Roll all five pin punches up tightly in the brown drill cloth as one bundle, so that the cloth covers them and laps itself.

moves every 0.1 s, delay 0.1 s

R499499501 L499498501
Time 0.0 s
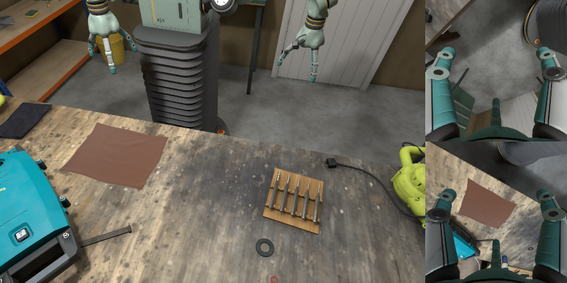C548 R417623455500600500596500472142t500418647i571541647m429541647e358579492 L583638467500600500404500528142t500582647i571459647m429459647e592561535

B503503500
B512512500
B523523499
B533533499
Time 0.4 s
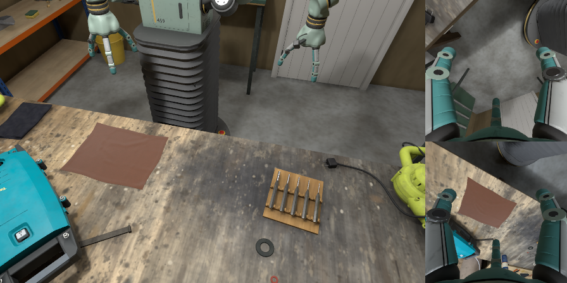C548 R418622453501600500596499472142t500418647i571541647m429541647e360579490 L584636465500600500404500528142t500582647i571459647m429459647e593561533

L504504495 B539539499
B541541500
B538538499
R498497506 B531531499
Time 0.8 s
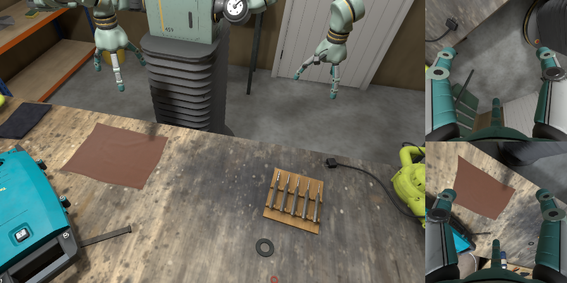C548 R430624431500600501596500472142t500418647i571541647m429541647e370579471 L596639442500600501404499528142t500582647i571459647m429459647e603561513

B521521500
hold
hold
hold
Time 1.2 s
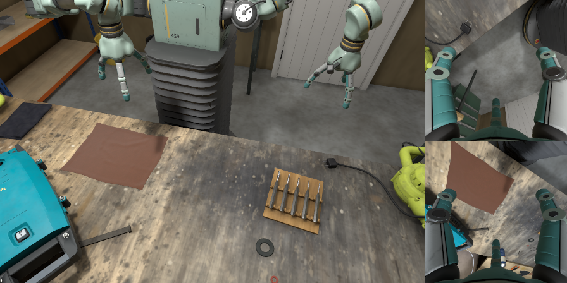C548 R435623422500600501596500472142t500418647i571541647m429541647e375579460 L601638434500600501404499528142t500582647i571459647m429459647e609560503

hold
hold
hold
hold
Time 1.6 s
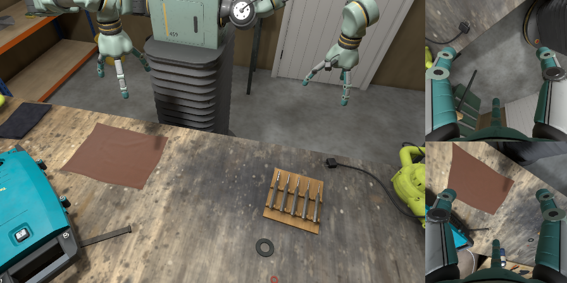C548 R434623424500600500596500471142t500418647i571541647m429541647e376579460 L601638435500600500404500528142t500582647i571459647m429459647e609561503

hold
hold
hold
hold
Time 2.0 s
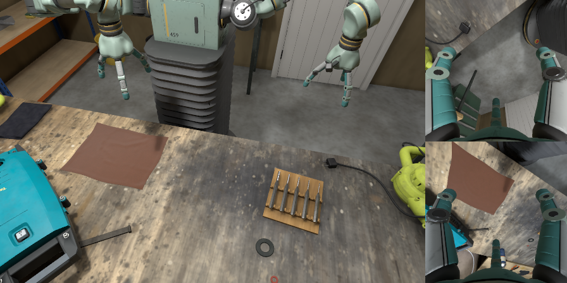C548 R434623424500600500596500472142t500418647i571541647m429541647e376579460 L601638435500600500404500528142t500582647i571459647m429459647e609561503

hold
hold
Le507513500
Le513525501
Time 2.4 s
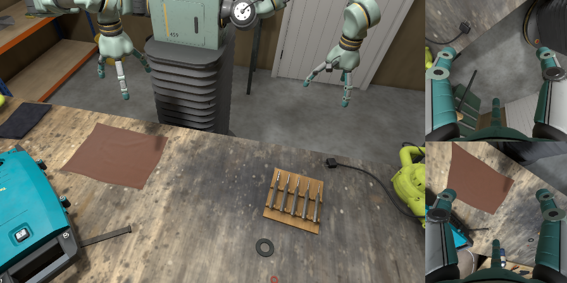C548 R434623423500600500596500472142t500418647i571541647m429541647e376579460 L601638434500600500404500528142t500582647i571459647m429459647e609561502

Le517535502
Le516536499
Le515537498
Le513536496
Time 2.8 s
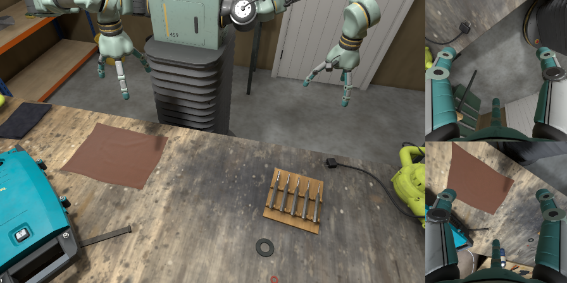C548 R434623423500600500596500472142t500418647i571541647m429541647e376579460 L601638435500600500404499528142t500582647i571459647m429459647e614570504

Le512536495
Le510534494
Le508531492
Le507531492
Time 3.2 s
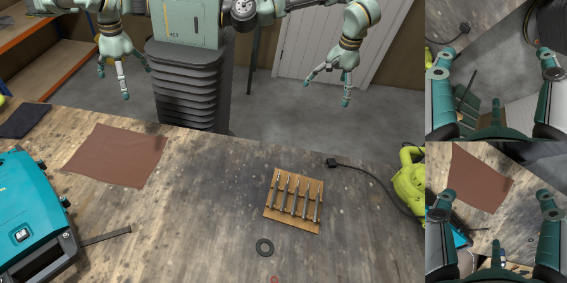C548 R434623423500600500596500472142t500418647i571541647m429541647e376579460 L601638435500600500404499528142t500582647i571459647m429459647e618582503

Le506530492
Le505528492
Le503524489
Le503524491
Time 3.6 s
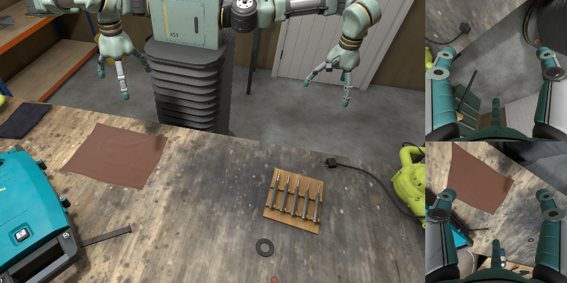C548 R434623423500600500596500472142t500418647i571541647m429541647e376579460 L601638435499600500404499528142t500582647i571459647m429459647e620592501

Le502523490
Le501520489
Lt500499500i499501500m501501500e501519490
R500502500 L498499497t500491500i492505500m508505500
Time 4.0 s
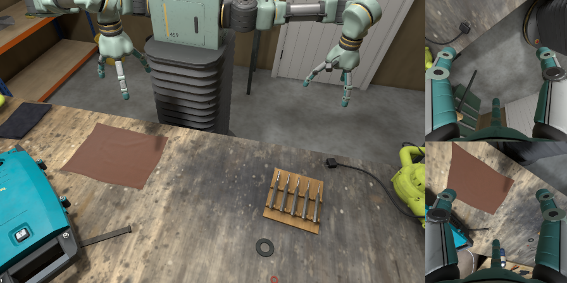C548 R434623423500600500596500472142t500418647i571541647m429541647e376579460 L601638435500600500404500528142t500582647i571459647m429459647e621600499

R500508496 L497500489t500488500i490506500m510506500
R501521492 L494503475t500489500i490505500m510505500
R502535487 L491507459500501500500t500492500i491505500m509505500
R503548485500499500500 L488512446t500494500i490505500m510505500
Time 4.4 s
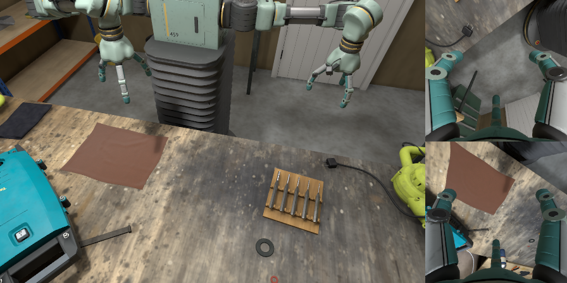C548 R434627422500600500596500471142t500418647i571541647m429541647e376581459 L600638430500600500404499528123t500570647i560465647m440465647e621603494

R503555485 L487516440t500495500i490506500m510506500
R503559487 L487520439499501499500t500495500i491506500m509506500
R503560489499499500500 L488522440499502499500t500493500i490506500m510506500
R502561491 L488524441t500492500i490506500m510506500
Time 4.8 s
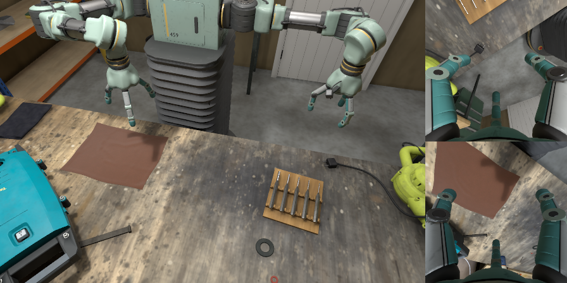C548 R436646416500600501596500472142t500418647i571541647m429541647e377592455 L596645409500600501404499529101t500563647i549472647m451472647e617603476

R502560491 L488526441t500492500i490506500m510506500
R501561492 L487528441499501500500t500492500i490506500m510506500
R502561493500499500500 L487530442t500492500i490506500m510506500e470509447
R501560495 L488532443499502500500t500491500i489506500m511506500e467509450
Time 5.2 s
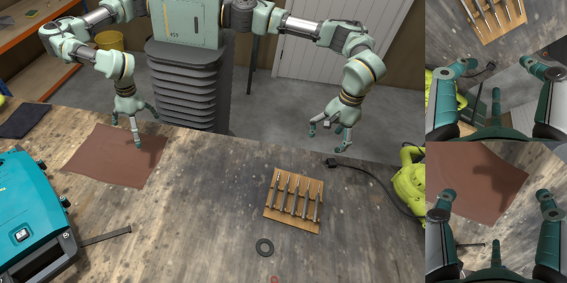C548 R437667412500600500596500473142t500418647i571541647m429541647e379606453 L592654388500600501405499531077t500553647i538479647m462479647e610606458

R501558496 L489533445t500490500i489506500m511506500
R500549498499499500500 L489536446t500488500i489506500m511506500
R500536500 L489538448499501499500t500488500i489506500m511506500
R499520500 L490541453499502499500t500487500i495503500m505503500
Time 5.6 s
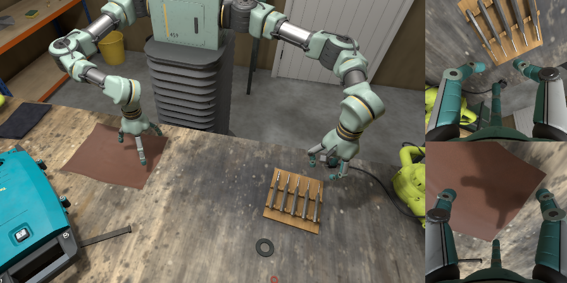C548 R437686411500600501597500474142t500418647i571541647m429541647e381619453 L588666369499600501405499532050t500540647i525486647m475485647e598609441

R499509501 L491542459t500487499i495503499m505503499
L493540469t500490499i498501499m502501499
L495533480t500494498i490506496m510506496
L498523491t500498500i499501500m501501500
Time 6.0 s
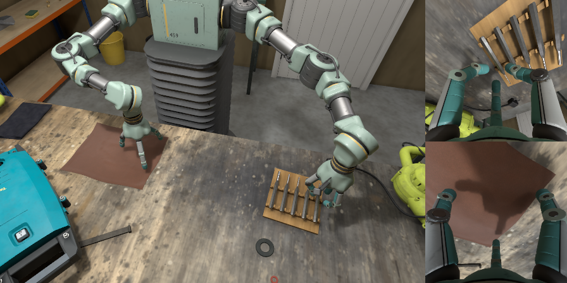C548 R437690410500600500597500475142t500418647i571541647m429541647e382623454 L585681355500600501406500534031t500526646i520489646m480489646e581615426

L499511498t500497499i496502498m504502498
Lt500488496i488507494m511507494
Lt500499501i502499501m498499501
Lt500496499i495503498m505503498
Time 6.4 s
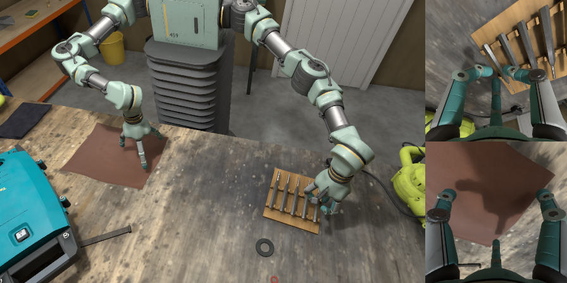C548 R437690411500600500597500475142t500418647i571541647m429541647e382623454 L585686353500600500406500534013t500518644i511494643m489494643e574618423

Lt500504503i509495504m491495504
hold
hold
hold
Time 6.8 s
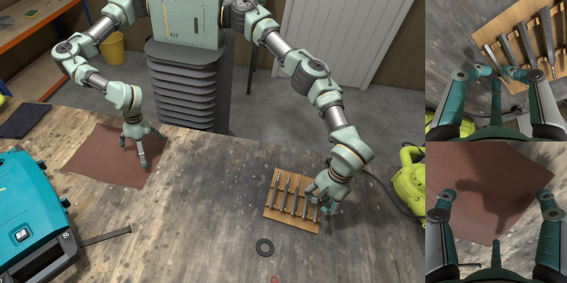C548 R437690411500600500597500475142t500418647i571541647m429541647e382623454 L585686353500600500406500534024t500521646i517490646m483490646e574618423

R500498502
R499498503
hold
R499498502
hold
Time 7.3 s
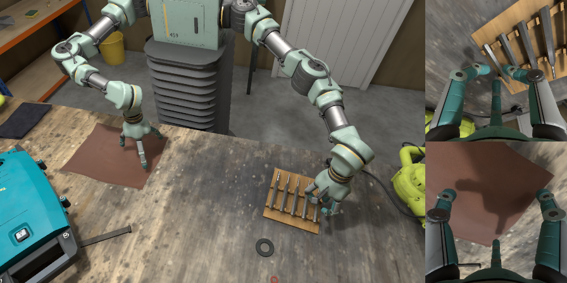C548 R437690411500600500597500475142t500418647i571541647m429541647e381623454 L585686353500600500406500534027t500522647i519489646m481489646e574618423

hold
R500505501 L498501504
R500510501 L498504504
R500516501 L498508504
R500515501 L498509503
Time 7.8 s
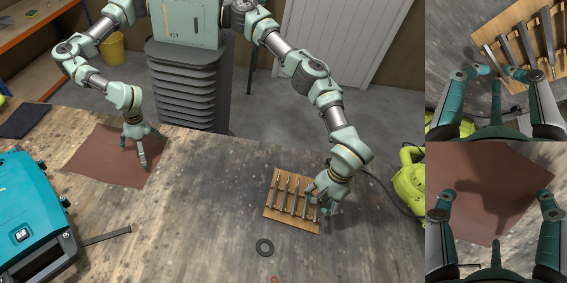C548 R437692411500600500597500475142t500418647i571541647m429541647e382624454 L585687353500600500406500534027t500522647i519489646m481489646e575619423

R500511501 L498508503
R500506501 L499506503
R504501502 L499503503
R510499504 Lt500495500i497502501m503501501
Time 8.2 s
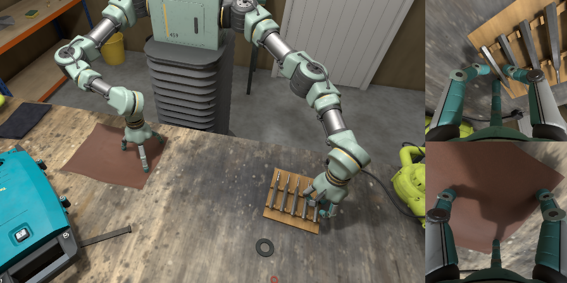C548 R437696411500600500597500475142t500418647i571541647m429541647e382627454 L585690353500600500406500534027t500522647i519489646m481489646e574621423

R521499508
R529499510 Lt500494500i496502500m504502500
R529499511 Lt500494500i494503500m505503500
R522499509 Lt500495500m505503500
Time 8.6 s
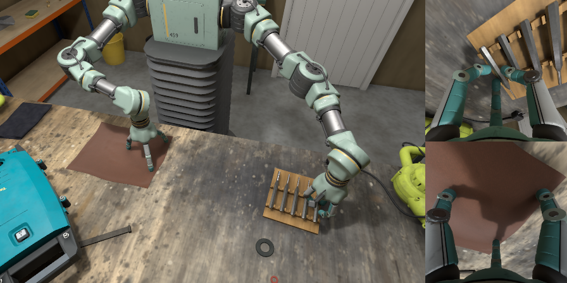C548 R443696413500600500597500474142t500418647i571541647m429541647e386627453 L585691353500600500406500534020t500517647i516491647m483490647e573621423

R512498506 Lt500499500i495503500m505503500
R505496503 Li495503499m506503499
R501490501 Lt500493496i492505495m508505495
R500483501
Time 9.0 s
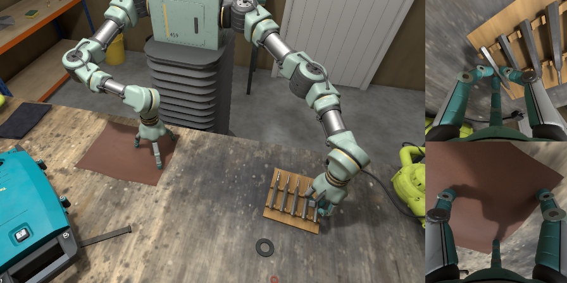C548 R449696415500600500597500475142t500418647i571541647m429541647e389628451 L585691353500600500406500534012t500515647i511493647m488493647e573621423

R500478501 Lt500491497
R500477501
R499483501 Li496505498m503504498
hold
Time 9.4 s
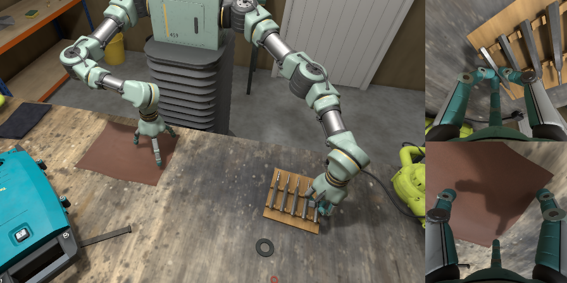C548 R449690414500600500597500475142t500418647i571541647m429541647e389624450 L585691353500600500406500534007t500513647i507492645m492492645e573621423

hold
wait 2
R500499502
R498496503500499500500t500508500i493496500m507496500 L499495503
R493491504500497500500t500512500i490494500m510494500 L499490503
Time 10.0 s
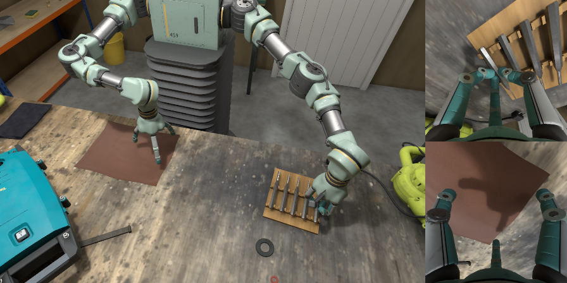C548 R449688414500600500597500474142t500418647i571541647m429541647e388623450 L585691353500600500406500534006t500512647i507492646m492492645e573621423

R482485508500493500500t500511500i490494500m510494500 L495481505
R467480514500487500500t500509499i491495499m509495499 L487472507
R453478520500483500500t500506500i491495500m509495500 L473469512500497500500
R445479524500481500500t500505500i490495500m510495500 L457474518500491500500
